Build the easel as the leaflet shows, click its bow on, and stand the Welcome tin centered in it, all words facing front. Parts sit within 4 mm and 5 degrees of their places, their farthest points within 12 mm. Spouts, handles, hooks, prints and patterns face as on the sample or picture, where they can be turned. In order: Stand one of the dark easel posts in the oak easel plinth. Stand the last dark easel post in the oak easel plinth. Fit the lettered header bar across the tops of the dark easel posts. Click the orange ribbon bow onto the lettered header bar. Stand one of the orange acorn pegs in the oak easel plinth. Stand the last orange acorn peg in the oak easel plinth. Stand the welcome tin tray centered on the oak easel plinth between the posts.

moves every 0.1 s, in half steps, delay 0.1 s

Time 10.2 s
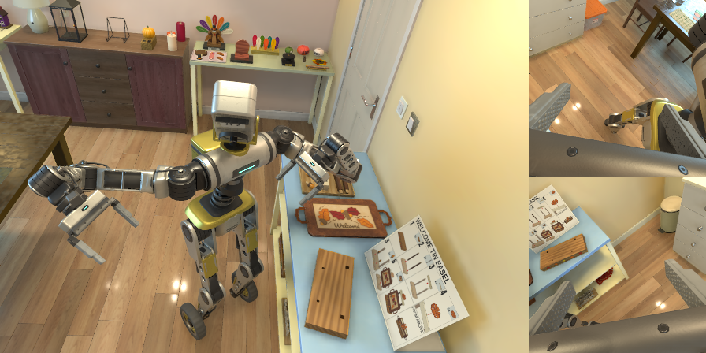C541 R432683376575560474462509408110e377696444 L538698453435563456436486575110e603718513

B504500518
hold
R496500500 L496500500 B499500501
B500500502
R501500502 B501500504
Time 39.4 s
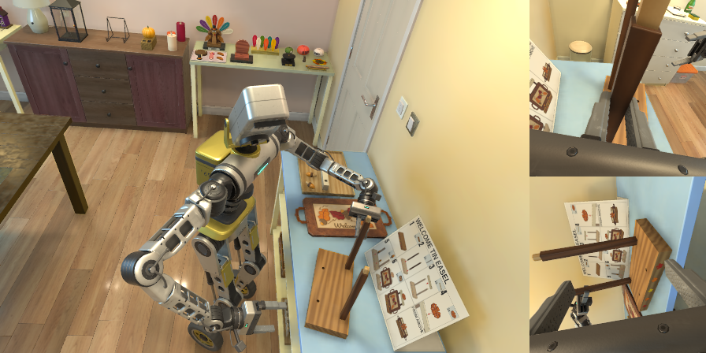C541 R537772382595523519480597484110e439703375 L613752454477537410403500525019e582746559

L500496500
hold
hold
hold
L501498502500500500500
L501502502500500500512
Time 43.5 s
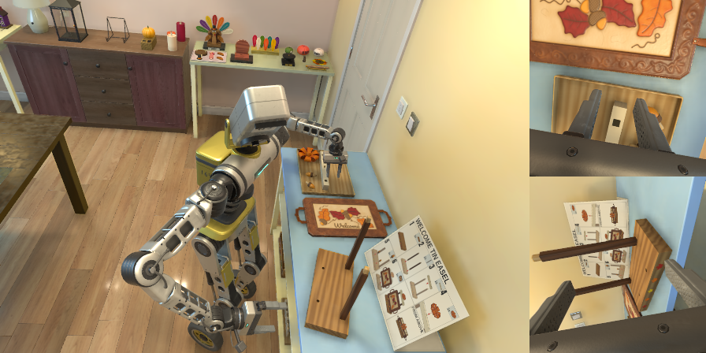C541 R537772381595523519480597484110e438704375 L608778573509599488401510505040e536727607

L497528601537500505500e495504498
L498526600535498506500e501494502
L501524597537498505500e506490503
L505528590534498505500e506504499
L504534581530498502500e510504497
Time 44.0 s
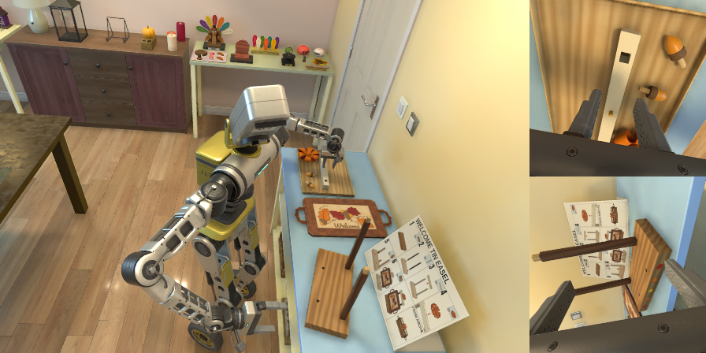C541 R537772382595523519480597484110e438704375 L608785600503598522400502506040e536727607

L505536561522498502500e508502498
L503534537512498501500
L501524515
L500510504
hold
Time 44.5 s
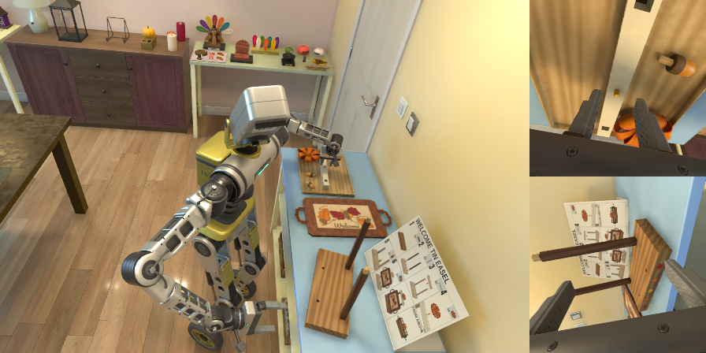C541 R537772382595523519480597484110e438704375 L608793612501594534400500505040e538728606

hold
L500502500
L499516503
L502534508
L503546514
L502548517
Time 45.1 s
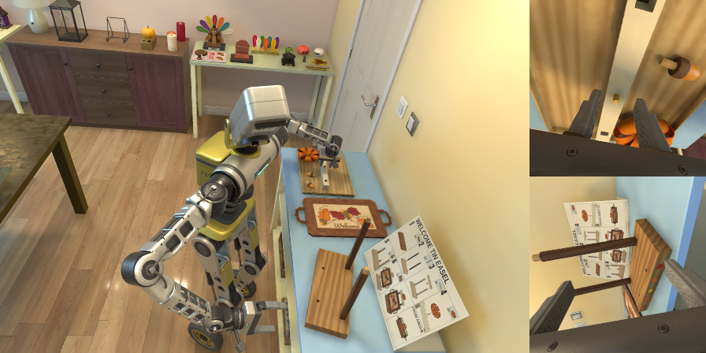C541 R537772382595523519480597484110e438704375 L609798613502594534400500505040e539729605

L499542514
L500530509
L500514504
L501504502
hold
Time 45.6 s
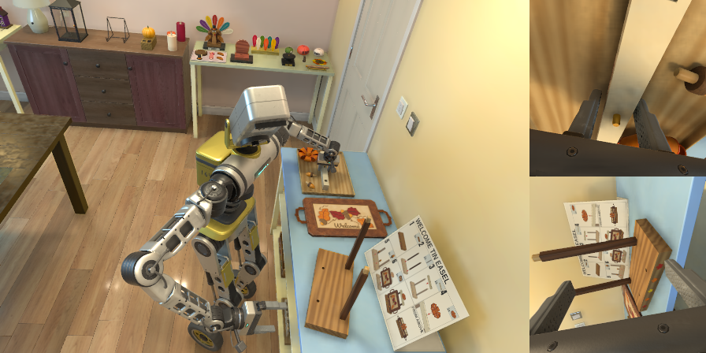C541 R537772382595523519480597484110e438704375 L609806616502594534400500505040e540730605

L499500498500500500460
hold
hold
hold
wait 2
L500482500
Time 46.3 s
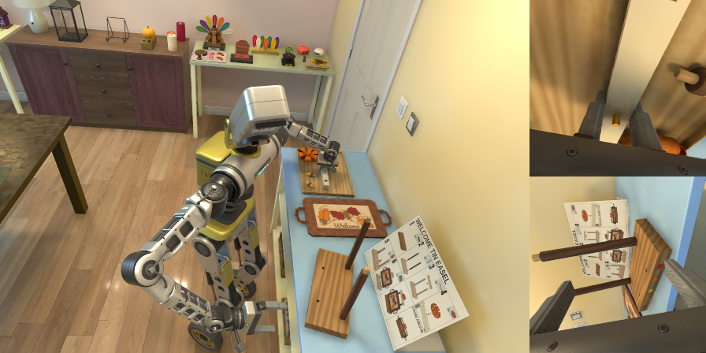C541 R537772382595523519480597484110e438704375 L609806616502594534400500505028e540730605

L500460500
L505434488498498496500
L512422471496494493500
L522438443491486487500
L533462417487480480500e509518491
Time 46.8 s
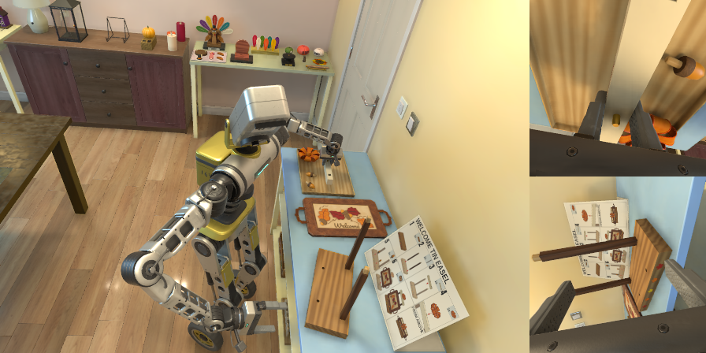C541 R537772382595523519480597484110e438704375 L611791609506595531400506499028e538728606

L538474405485476476500
L539476403483476477500
L535476403483476480500
L532476402481474481500
L526476403479472486500
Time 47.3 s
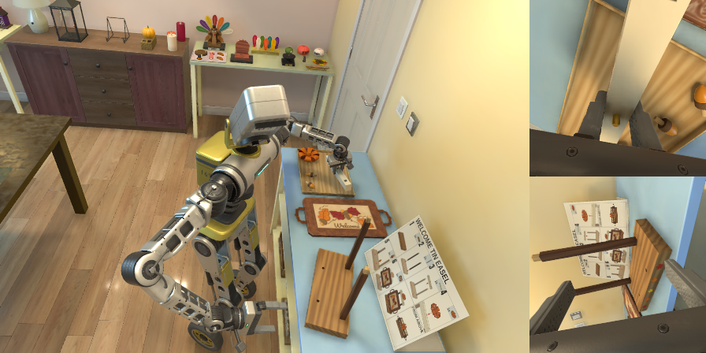C541 R537772382595523519480597484110e438704375 L621784583519596519406524474028e545732603

L519474404479470491500
L517472408479470495500e542516476
L512472410478470498500
L507472415478470500500
L503472419479468502500
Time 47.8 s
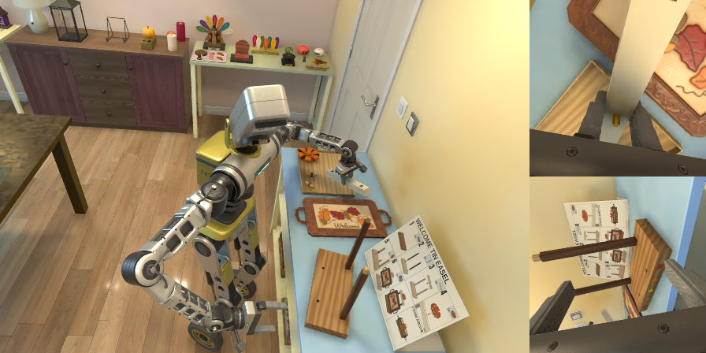C541 R537772382595523519480597484110e439703375 L625777558520598506419520444028e557736596

L499470421479468507500
L498468424480470508500e544498477
L497466429481470510500e543478487
L494464433481470510500e541474488
L492464434481470512500e537478485
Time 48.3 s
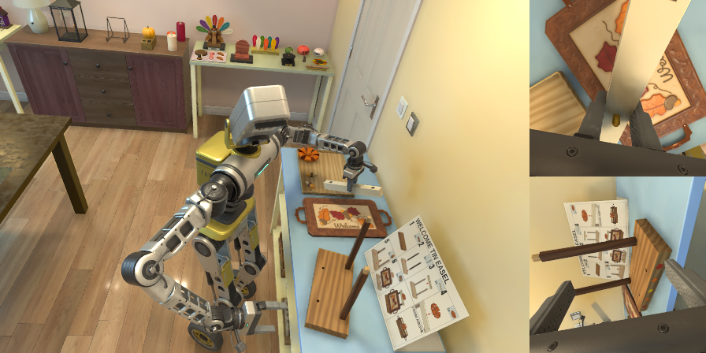C541 R537772382595523519480597484110e438703375 L624768537512599492439501421028e568735590

L491464435482470514500e536480483
L491460439482470514500e534480482
L489458440482470514500e532480483
L488456443483470516500e531480481
L488454443485470515500e530482480
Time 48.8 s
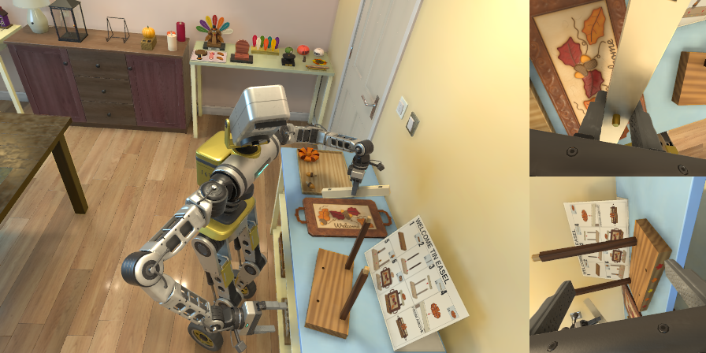C541 R537772382595523519480597484110e438704375 L622759522504598480462483409028e576730586

L488452443486468516500e528486476
L486450444486468516500e528484476
L486448444486470516500e527478479
L486446444486470516500e527482474
L487442446487468518500e528486467
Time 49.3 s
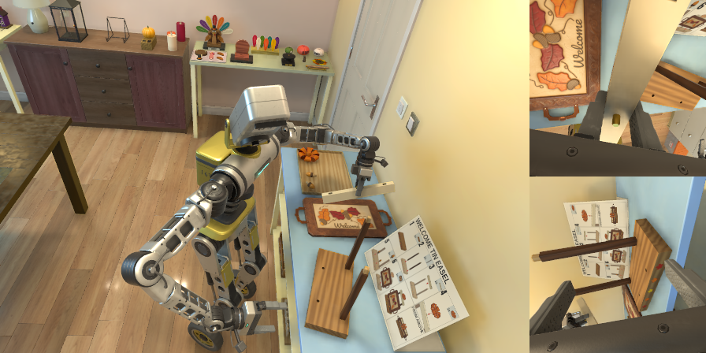C541 R537772382595523519480597484110e438704375 L618745507497595468493467406028e584725580

L487442446489468517500e528482467
L488440443490468516500e529480465
L487438441490468516500e530474462
L489438440490468516500e529472460
L488438439491468518500e528476454
